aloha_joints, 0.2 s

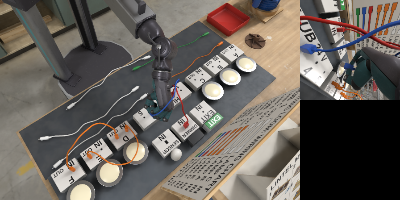R joints 25 80 203 -49 -49 4, 699 -443 112, -34 -64 -69, 91 -40 -8, 0, tips 18 34 104, 19 60 104, 7 32 70, -7 29 66, -17 30 61. Torso joints 685. Base. Camera 833 -714 769, -22 44 -87, 88 47 1
[0.429, 1.403, 0.203, -0.858, -0.853, 0.076, 0.00, 0.018, 0.034, 0.104, 0.019, 0.060, 0.104, 0.007, 0.032, 0.070, -0.007, 0.029, 0.066, -0.017, 0.030, 0.061, 0.685, 0.000, 0.000, 0.000]

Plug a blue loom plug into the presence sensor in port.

[0.404, 1.387, 0.257, -1.026, -0.881, 0.166, 0.00, 0.018, 0.042, 0.100, 0.021, 0.051, 0.099, 0.007, 0.032, 0.070, -0.008, 0.029, 0.063, -0.015, 0.030, 0.063, 0.685, 0.000, 0.000, 0.000]
